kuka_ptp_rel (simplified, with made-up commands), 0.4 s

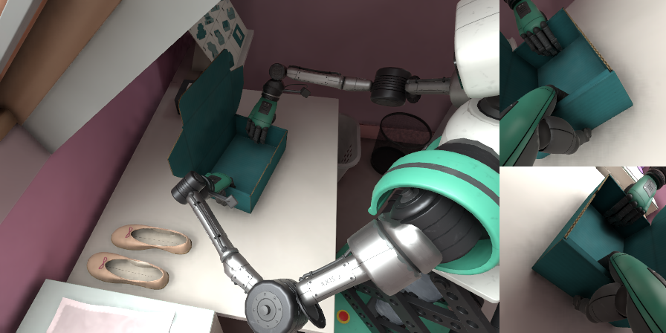R joints 67 6 -44 46 74 -81 -87, 598 -15 721, 9 1 -100, -29 96 -1, 6, tips 16 42 123, 21 64 125, 4 64 124, -12 63 122, -28 64 109. L joints 40 49 -31 86 87 -74 -60, 515 256 720, -5 -1 -100, -30 95 1, 6, tips 15 -45 123, 21 -65 124, 4 -67 124, -13 -66 121, -27 -68 109. Torso joints 181. Base. Camera 104 581 1539, 43 -45 -78, -74 -67 -2

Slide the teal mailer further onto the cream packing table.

R: PTP_REL {A1 0.27, A2 -0.11, A3 0.03, A4 -0.27, A5 0.04, A6 -0.16, A7 0.00}
R: GRIP(12.6)
R: SET_thumb({thumb_x 0.1, thumb_y -7.0, thumb_z 1.0})
R: SET_index({index_x 0.0, index_y 4.0, index_z 0.2})
R: SET_middle({middle_x -0.1, middle_y 5.0, middle_z 0.5})
R: SET_ring({ring_x -0.1, ring_y 4.2, ring_z 0.1})
R: SET_little({little_x -0.4, little_y 3.7, little_z 0.1})
L: PTP_REL {A1 2.18, A2 -2.52, A3 -0.05, A4 -5.99, A5 3.10, A6 -3.56, A7 -2.11}
L: GRIP(0.0)
L: SET_thumb({thumb_x 0.0, thumb_y 1.6, thumb_z 1.0})
L: SET_index({index_x 0.0, index_y -1.0, index_z 1.0})
L: SET_middle({middle_x 0.0, middle_y -2.1, middle_z 0.8})
SET_base({forward 0.0, left 0.4, turn_left 0.04})
